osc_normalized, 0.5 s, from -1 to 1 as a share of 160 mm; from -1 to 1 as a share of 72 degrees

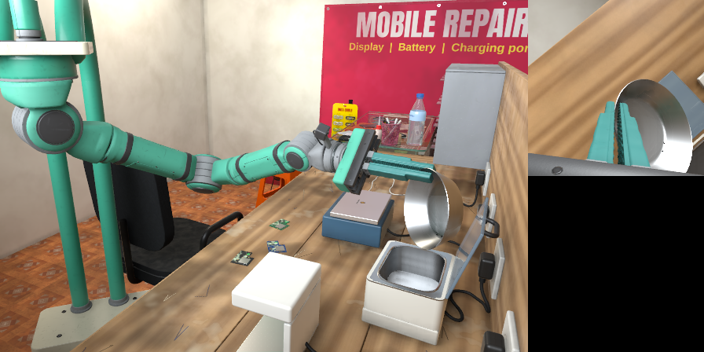R 502 681 258, 86 51 2, 35 -56 -75, 6. Camera 1073 165 487, -90 31 -32, 33 94 0

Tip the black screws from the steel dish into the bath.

[-0.010, -0.172, -0.055, 0.179, 0.005, -0.035, 1.00]
